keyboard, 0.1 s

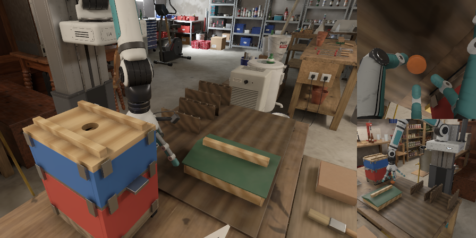R -104 403 536, 0 100 0, -77 0 -64, 55, tips 0 -36 147, 113 -36 129, 21 29 147, -21 29 147, -112 -36 130. Base. Camera 467, 0 47 88, 100 -1 0

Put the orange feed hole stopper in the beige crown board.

> f7
